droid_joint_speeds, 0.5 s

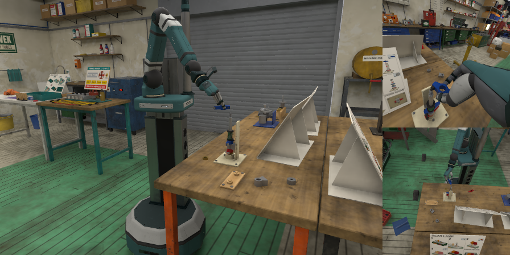R joints -57 14 128 -9 46, 320 460 264, -20 49 -85, 93 37 0, 12, tips 16 27 124, 16 63 125, 6 45 63. Torso joints 686. Base. Camera 1447 654 471, -92 -28 -26, -29 96 -2

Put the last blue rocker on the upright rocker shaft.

[-0.08, 0.17, -0.09, -0.08, 0.00, 1.00, 0.000, 0.000, 0.000, 0.000, 0.000, 0.000, 0.000, 0.000, 0.000, 0.000, 0.000, 0.000, 0.000]
